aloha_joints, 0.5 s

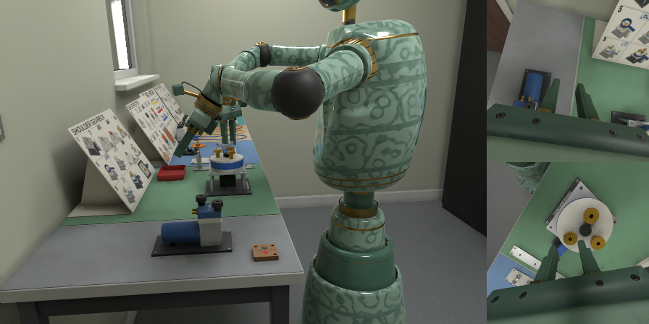R joints 102 12 -106 93 124 -90 127, 442 -11 987, -3 0 -100, 36 93 -1, 35. L joints 70 73 -68 128 79 -95 -82, 477 347 1038, 56 13 -82, 24 -97 1, 28. Torso joints 360. Base. Camera 115 1210 1268, 21 -94 -28, -98 -21 -3
[1.228, 1.280, -1.183, 2.238, 1.380, -1.650, -1.431, 0.26, 1.785, 0.211, -1.847, 1.623, 2.160, -1.577, 2.213, 0.31, 0.360, 0.000, 0.000, 0.000]

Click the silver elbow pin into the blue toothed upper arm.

[1.228, 1.280, -1.183, 2.238, 1.380, -1.651, -1.430, 0.26, 1.703, 0.228, -1.718, 1.394, 2.351, -1.967, 1.250, 0.31, 0.360, 0.000, 0.000, 0.000]
